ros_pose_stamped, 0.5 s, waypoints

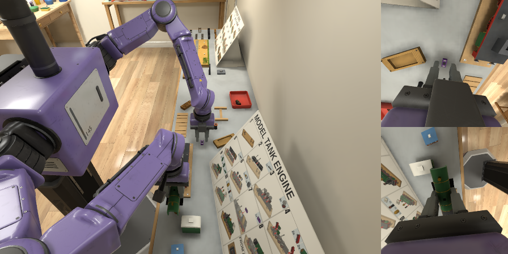R 387 -156 111, 0 0 -100, -100 -2 0, 32. L 460 151 32, 0 0 -100, -100 -3 0, 28. Base. Camera 479 -485 701, -8 72 -69, 100 7 -3
right_pose: {position: {x: 0.3866, y: -0.1557, z: 0.1109}, orientation: {x: -0.714, y: 0.700, z: 0.000, w: 0.001}}
right_gripper: {position: 0.0316}
left_pose: {position: {x: 0.4595, y: 0.1509, z: 0.0325}, orientation: {x: 0.717, y: -0.697, z: -0.002, w: 0.000}}
left_gripper: {position: 0.0282}
base: {forward: 0.0000, left: 0.0000, turn_left: 0.000}

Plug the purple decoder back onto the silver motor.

right_pose: {position: {x: 0.3866, y: -0.1556, z: 0.1115}, orientation: {x: -0.714, y: 0.700, z: 0.000, w: 0.001}}
right_gripper: {position: 0.0213}
left_pose: {position: {x: 0.4598, y: 0.1503, z: 0.0140}, orientation: {x: 0.712, y: -0.702, z: 0.000, w: 0.001}}
left_gripper: {position: 0.0252}
base: {forward: 0.0002, left: 0.0000, turn_left: 0.000}
